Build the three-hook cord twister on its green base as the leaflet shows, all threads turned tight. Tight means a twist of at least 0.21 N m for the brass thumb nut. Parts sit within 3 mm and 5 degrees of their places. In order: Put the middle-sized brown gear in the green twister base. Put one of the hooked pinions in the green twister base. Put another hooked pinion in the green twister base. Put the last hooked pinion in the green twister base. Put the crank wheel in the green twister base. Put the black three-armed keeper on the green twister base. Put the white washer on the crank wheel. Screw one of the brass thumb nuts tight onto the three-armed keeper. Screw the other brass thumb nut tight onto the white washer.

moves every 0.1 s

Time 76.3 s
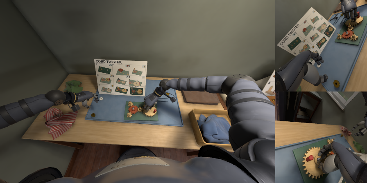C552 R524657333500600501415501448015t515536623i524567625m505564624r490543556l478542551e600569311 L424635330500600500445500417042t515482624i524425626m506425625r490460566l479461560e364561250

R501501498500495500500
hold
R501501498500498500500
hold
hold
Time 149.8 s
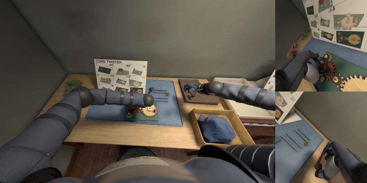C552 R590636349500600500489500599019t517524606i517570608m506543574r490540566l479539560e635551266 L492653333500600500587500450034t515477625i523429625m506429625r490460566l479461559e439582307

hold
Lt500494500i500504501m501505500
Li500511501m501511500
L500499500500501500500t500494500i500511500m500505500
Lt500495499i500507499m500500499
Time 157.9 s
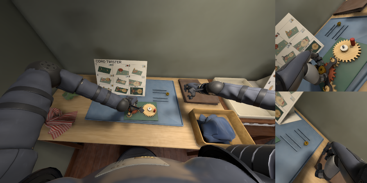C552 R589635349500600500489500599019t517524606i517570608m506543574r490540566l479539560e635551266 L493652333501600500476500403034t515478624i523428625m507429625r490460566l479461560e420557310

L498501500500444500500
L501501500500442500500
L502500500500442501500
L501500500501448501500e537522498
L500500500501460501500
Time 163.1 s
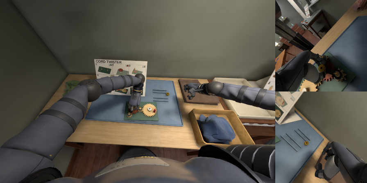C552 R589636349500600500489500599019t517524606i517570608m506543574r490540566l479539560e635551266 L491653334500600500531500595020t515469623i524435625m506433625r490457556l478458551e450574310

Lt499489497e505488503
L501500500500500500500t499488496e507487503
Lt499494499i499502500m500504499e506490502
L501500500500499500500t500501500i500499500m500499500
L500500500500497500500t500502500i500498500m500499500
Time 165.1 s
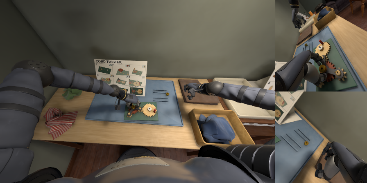C552 R589636349500600500489500599019t517524606i517570608m506543574r490540566l479539560e635551266 L492653333500600500401500485034t515478625i524429625m506429625r490460565l479461560e416550309

L500500500500490500500
L500500500500490500500
L500499499500489500500
L500500499500489500500e514489503
Re499501498 L501500500500490500500
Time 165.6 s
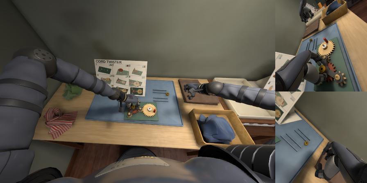C552 R589636349500600500489500599019t517524606i517570608m506543574r490540566l479539560e635551266 L492653333501600499406500466034t515478625i524429625m506429625r490460566l479461560e424542311

L500500501500485500500e505498501
L500500500501470500500e504501501
L500500500500455500500e501509501
L500501499500449500500e493527500
L501500499500448500500e485548497
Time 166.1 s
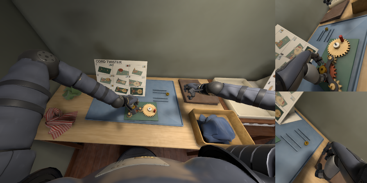C552 R589636349500600500489500599019t517524606i517570608m506543574r490540566l479539560e635551266 L492653334501600501445501416034t515478625i524429625m506429625r490460566l479461560e424546311

L501500499500448500500e487565493
L499501500500447500500e500567491
L498501500500446500500
L501500500500447500500
L503500501500447500500
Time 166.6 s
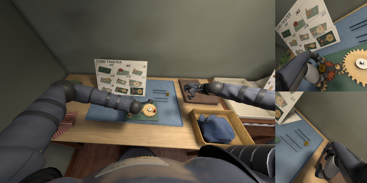C552 R590636349500600500489500599019t517524606i517570608m506543574r490540566l479539560e635551266 L492653333500600500540499408034t515478625i524429625m506429625r490460566l479461560e427575308

L502500501501450500500e536521498
L500500500501459501500
L500499501501470500500
L500500500501484500500
hold
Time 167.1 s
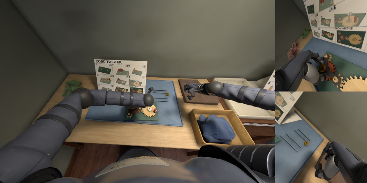C552 R589636349500600500489500599019t517524606i517570608m506543574r490540566l479539560e635551266 L492653333500600500588500452034t515478625i524429625m506429625r490460566l479461560e439584306

L500500500500500500500
L500500501
hold
Lt500494500i500504500m500505500
Lt500491500i500509501m500508500
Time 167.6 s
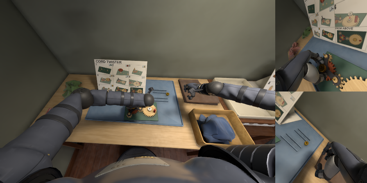C552 R589636349500600500489500599019t517524606i517570608m506543574r490540566l479539560e635551266 L492653333500600500588500452029t515475625i524431625m506431625r490460566l479461560e440584306

Lt500493499i499502500m500503499r500500499l500500499
L500500500500501500500t501487496i499504498m500506497r500500497l501500498
L501500500500502500500t502482494i498507497m499509496l501500497
L500499500500502500500t502483494i499508497r500500497
L500499500500503500500t502483495i499509498m499511497r500500497l501500497
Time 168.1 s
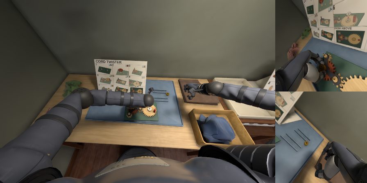C552 R589636349500600500489500599019t517524606i517570608m506543574r490540566l479539560e635551266 L492653333500600500587500450020t515469623i523434624m506433625r490460562l479461557e439583307

L500499500500505500500i499509498r500500497
L500499500500510500500r500500497l500500498e494492503
L500499500500520500500t501483494r500500497l500500498
L500499500500530499500
L500500500500541499500r499499498l500499498e474479504
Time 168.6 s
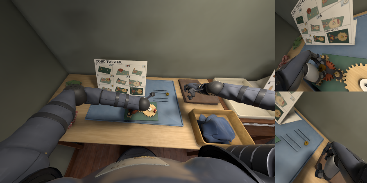C552 R589636349500600500489500599019t517524606i517570608m506543574r490540566l479539560e635551266 L492653333500600500561500421019t516469624i523435625m505434625r491460558l479461553e434579308

L500500500500549500500
L500500500500552500500e460482497
L500500501500553499500t500482494i499507498m501509496r500499499l500499499
L500499501500553499500
L500499501500553500500e474467497
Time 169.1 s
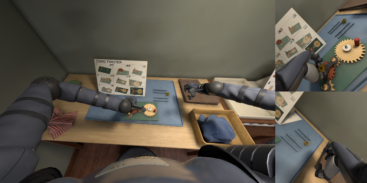C552 R590635349500600500489500599019t517524606i517570608m506543574r490540566l479539560e635551266 L492653333500600500466500406020t515470624i523436625m506435625r490459557l478459552e415567307

L501500501500553500500t500481494r500499499l500499499
L501500501499553499500e503455506
L501500501499551499500
L501500502499547499500
L501499503500538499500e536472509
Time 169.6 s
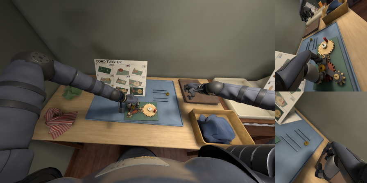C552 R590635349500600500489500599019t517524606i517570608m506543574r490540566l479539560e635551266 L492653333500600500404500473020t515470624i523436624m506435624r490458556l478459551e421544310

L501499502500529500500e523489505
L501499502499524500500e513500503
L501499502499523500500
L502499502500529500500e509512503
L503499502500541500500e508523503
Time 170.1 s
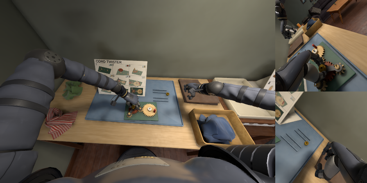C552 R590636349500600500489500599019t517524606i517570608m506543574r490540566l479539560e635551266 L491653333500600500404500528020t515470624i523436625m506435625r490458556l478459551e428544312

Re500499499 L503499502500549500500e510533502
L502499502500552500500e515539501
L502499502500550500500e522539500
L502499502500545500500e526534499
L502499501500540500500e527529498
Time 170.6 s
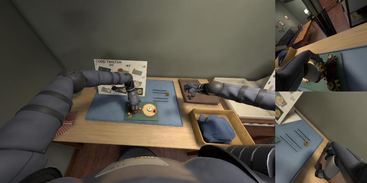C552 R589636349500600500489500599019t517524606i517570608m506543574r490540566l479539560e635551266 L491653334501600500465500594019t518469624i523434625m506434625r490458556l478459551e437563312

L501499501500535501500t496482494m500509497r500499500e524523496
L500500500500531501500e522518496
L500500500500528500500e518514496
L500499500500524500500t494483494e515511497
L501500500500520500500
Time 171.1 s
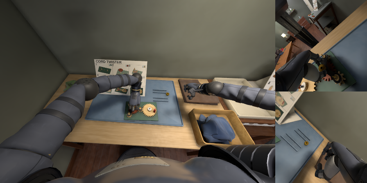C552 R590636349500600500489500599019t517524606i517570608m506543574r490540566l479539560e635551266 L491653334500600500517500598019t519468624i523435625m506434625r490457556l478459551e447573311

L501500500500516501500t492484494m500510496e510506497
L501499500500511501500
L501500500500506500500
Lt490484493i500507498
hold
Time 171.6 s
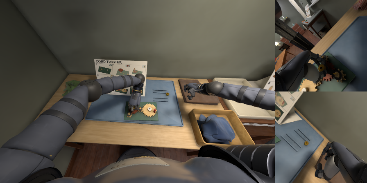C552 R590636349500600500489500599019t517524606i517570608m506543574r490540566l479539560e635551266 L491654334500600500530501595018t519468624i524435625m505434625r490457556l478459551e450574310

hold
Lt489484494i499506498
L501499500
Lt494491497i499503499m501506498e499503499
Lt500499500i500501500m500501500
L500500500500499500500t505501500i500499500m500499500
L500500500501495500500t504502500i500498500m500498500e494506498
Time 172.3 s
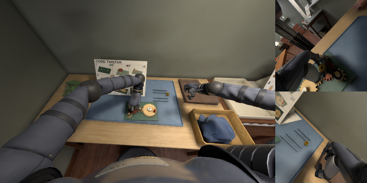C552 R589636349500600500489500599019t517524606i517570608m506543574r490540566l479539560e635551266 L492653334500600500530501595022t517470624i525433625m505432626r490457556l478459551e450575310

L500500500500487500500t502503500i500497500m500496500
L499500499500476500500t501503500e482513496
L499500500500475500500i500498500m500498500
L499501499500486500500t499503500r500500501l500500501
L500500499500490500500t498504500r500501502l500500503
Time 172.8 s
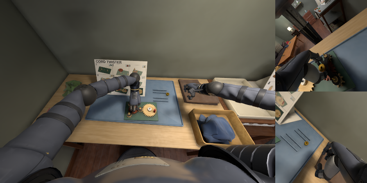C552 R590636349500600500489500599019t517524606i517570608m506543574r490540566l479539560e635551266 L492654334500600500498500600029t519473624i525430625m505429626r490457556l478458551e443580308

L501500499500483500500t497504500i499499500r500502506l500501503
L500500500500481500500t497503501m501500500r500501504l501502505
L499500500500489499500l500501503
Lr500500502
Ll500500502
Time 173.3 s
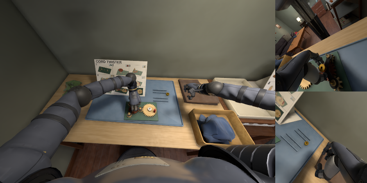C552 R590636349500600500489500599019t517524606i517570608m506543574r490540566l479539560e635551266 L492654334500600500476500597033t516477625i524429625m506429626r490459562l478460556e438581307

Lr500500502
Lt499494500i500506501m500508500r500501504l501501503
Li500511501m500511500
Lt500494500i500507500m500506500
Lt500495500i500501499m500500499
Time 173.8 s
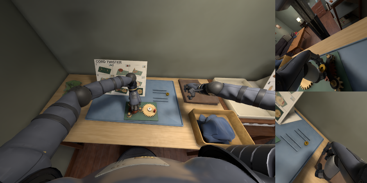C552 R589636349500600500489500599019t517524606i517570608m506543574r490540566l479539560e635551266 L492654334500600500476500597022t515473625i524435627m506435626r490460566l479461560e437581307

L499500501t500495498i499507498m500505498
Lt502482494i498514496m500512495r500500498l500500498
Lt503471488i497521494m499518493r500500497l501500497
Lt505462482i496524491m499521490
L499499501500502500500r500500497l501499497
